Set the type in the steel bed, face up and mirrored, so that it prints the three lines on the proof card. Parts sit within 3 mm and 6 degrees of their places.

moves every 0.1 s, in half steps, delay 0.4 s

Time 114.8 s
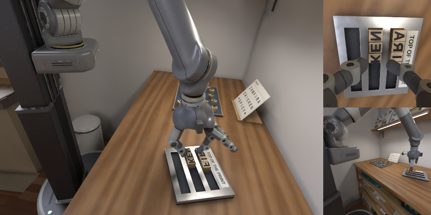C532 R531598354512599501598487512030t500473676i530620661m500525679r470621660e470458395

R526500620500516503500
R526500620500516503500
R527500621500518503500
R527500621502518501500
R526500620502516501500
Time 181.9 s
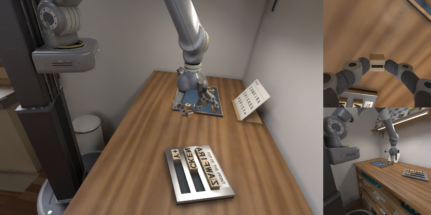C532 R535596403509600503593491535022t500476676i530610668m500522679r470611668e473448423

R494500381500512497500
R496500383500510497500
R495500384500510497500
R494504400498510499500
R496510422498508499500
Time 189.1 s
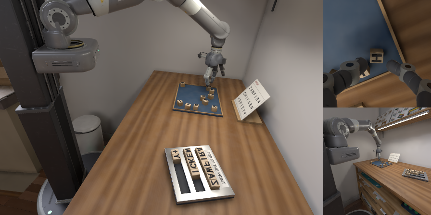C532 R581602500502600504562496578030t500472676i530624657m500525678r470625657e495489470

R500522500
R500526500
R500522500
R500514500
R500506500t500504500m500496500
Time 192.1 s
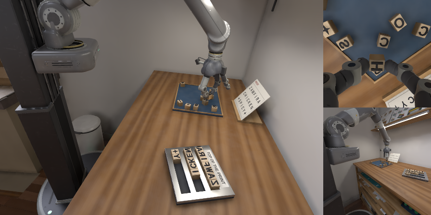C532 R565596445507600505580492560023t500476676i530610668m500522678r470613666e487462444

R466500383500514500500
R466500383500514500500
R466500383500516500500
R466500383500516500500
R466500383500516497500
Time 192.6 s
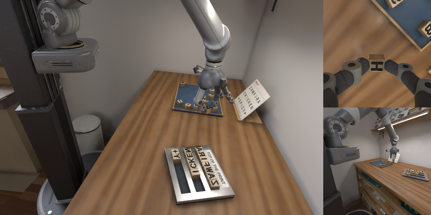C532 R556596412508600504588491548023t500476676i530610668m500522678r470613666e482458428

R466500383500516497500
R466498383500514500500
R468500385500514500500
R468502385500516497500
R466500386500516497500
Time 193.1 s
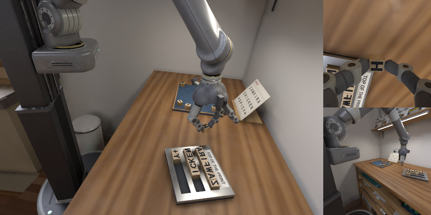C532 R546596379510599504594490534023t500476676i530610668m500522678r470613666e477458411

R467500392498514499500
R474506411498510499500
R483514437500508500500
R490518465498506499500
R496520489
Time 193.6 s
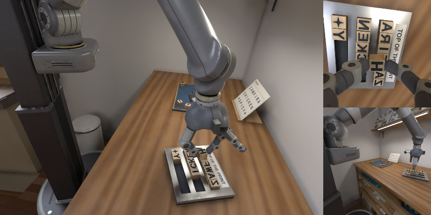C532 R537596347511599503597488520023t500476676i530610668m500522678r470613666e473462395

R498514499
R500506500
R500502500
hold
hold
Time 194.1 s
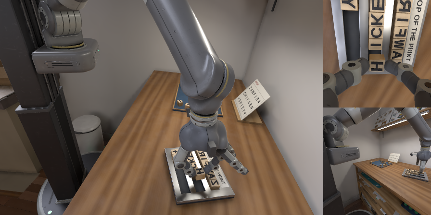C532 R533600335512599502598488515023t500476676i530610668m500522678r470613666e471467387

R500510503
R500518503
R500520503
R500518500
R500512500
R499508502e506504502
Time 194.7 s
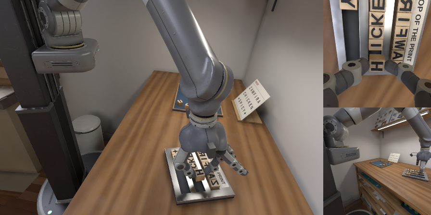C532 R533601335512599501598488515023t500476676i530610668m500522678r470613666e472468387

R497506503e506504502
R497506503e503504500
R497506503e501502498
R499504502e501502498
R499502502e501502498
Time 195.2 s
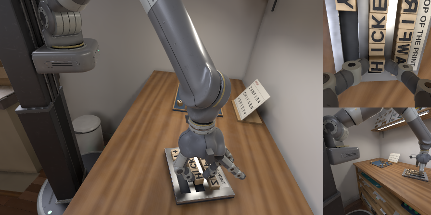C532 R533606335512599501598488515023t500476676i530610668m500522678r470613666e473471386

Re501502498
hold
hold
Rt500501500m500498500r500502499
R500500500t500501500m500499500r500501500
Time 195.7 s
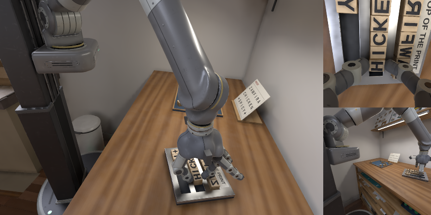C532 R533607336512599501598488515023t500476676i530610668m500522678r470613666e473471386

Rt500498500m500502500
R500500500502500501500t500498500
Rt500498500
Ri500501499m500502500
R500496500i500503498r500503498
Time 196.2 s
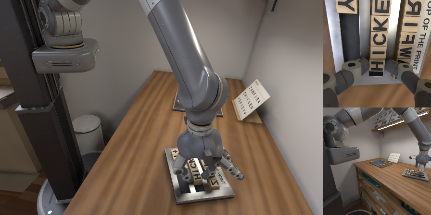C532 R533607336512599501598488515024t500475676i530610668m500522678r470615666e473471386

R500488500i500504497m500501500r500504497
R500476500i500508494r500507494
R499464502i500509493r500507494
R502458510500496500500t500499500i500508494m500501500
R506462521500490500500i500506496r500508493
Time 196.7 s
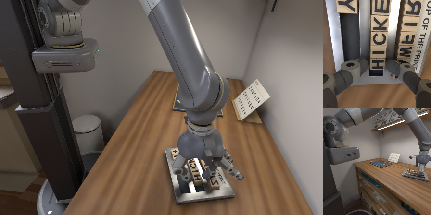C532 R533607336512599502598488515028t500473676i530612667m500525678r470614666e473472386

R512476547500478500500i500504497r500508493
R523492581499464502500r500505496
R530498603500454503500r500505496
R534500617500446503500i500503497
R534500622499444502500
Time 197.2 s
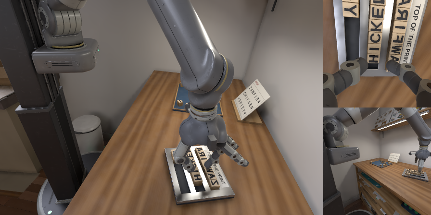C532 R534597339512599502597488520030t500473676i530623658m500525678r470619662e471465389

R533500624499444502500
R534500625499444502500
R534498625499444502500
R533498624499444502500
R533500624499444502500
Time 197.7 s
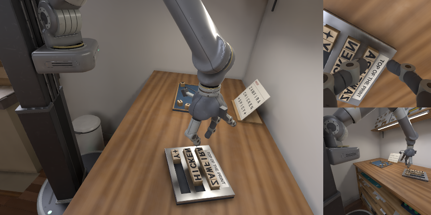C532 R542597370508599506577490563030t500472676i530622660m500526678r470623658e473460398

R536502624499444502500
R536500624499444502500
R533500624499444502500
R533500624497444500500e528516556
R534500622498446499500e527518558
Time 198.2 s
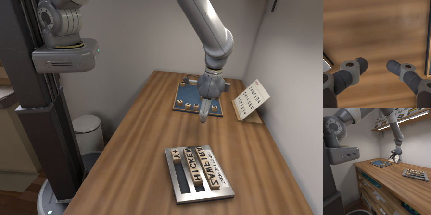C532 R552597405503600507532492595030t500472676i530622659m500526678r470623658e479459411

R533500621500448500500
R527506606500452500500
R523512581498462499500
R515520553500476497500
R507524525501490498500
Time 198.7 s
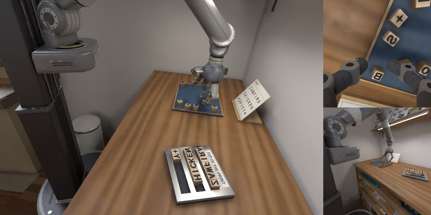C532 R561597439498600506478494597030t500472676i530622659m500526678r470623658e486463425

R503520505
R500514500
hold
R498500499
hold
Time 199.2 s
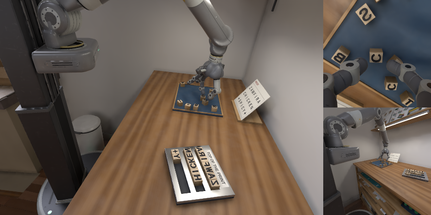C532 R565601456497600505454495589030t500472676i530622659m500526678r470623658e492471434

hold
R500500500
R500506500
R500516500
R500524500
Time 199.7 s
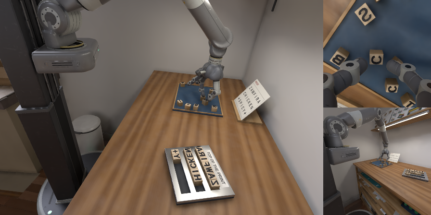C532 R565603456498600505454495589030t500472676i530622659m500526678r470623658e492472434

R500524500
R500518500
R500510500
R500506500t500505500i500503498m500495500
hold
Rt500505500m500495500
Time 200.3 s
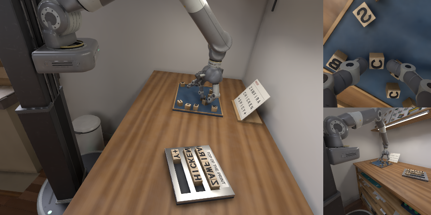C532 R565607456497600505454494589030t500472676i530622659m500526678r470623658e494474434

Rt500501500m500498500
Rt500502499i500497502m500495498r500499500
Ri500493506r500497502
R500496500t500504499m500494498r500496503
R500486500i500494505r500499501
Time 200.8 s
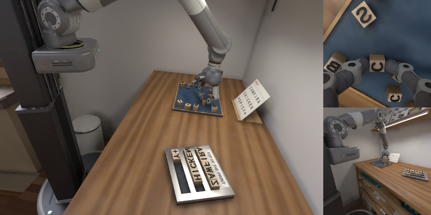C532 R565609456498600505454495589024t500476676i530624657m500523679r470623658e494475434

R498470499i500493505r500501499
R498454499i500494505
R498448493500504500500
R494454479500510500500i500497502r500498501
R490470454500520500500i500500499r500496503
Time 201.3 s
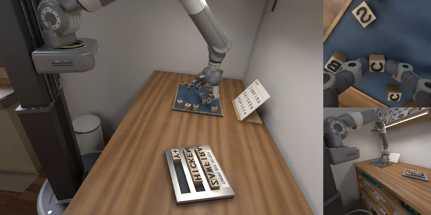C532 R565608456498600505454495589023t500476676i530618663m500522678r470615665e494475434

R483488425502532501500
R476498402503542503500i500499500r500495503
R471500390502546501500
R470500384502548501500
R469500383502550501500
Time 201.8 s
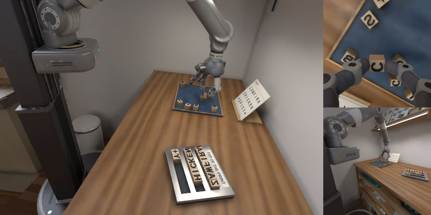C532 R564596450499600505462495592023t500476676i530611668m500522678r470615665e489466431

R470500382502550501500
R470500384503550500500
R472500383501550498500
R470500384500550500500
R470500384500550500500
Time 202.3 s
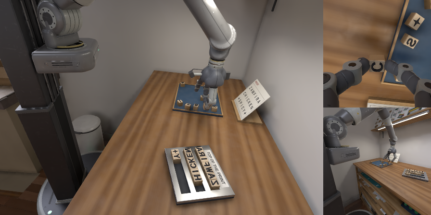C532 R557596420500600507506493600023t500476676i530610667m500522678r470610668e483461418

R470498384501550498500
R469500383501550498500
R472500383501550498500
R472500386501550498500
R470500384498550499500e491516468
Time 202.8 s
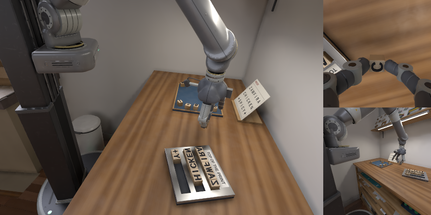C532 R549596387505600508553491585023t500476676i530610667m500522678r470610668e477460405

R470500384498548499500e494518471
R472500389500548497500
R476504402500542497500
R479510424498532499500
R487516454500520500500
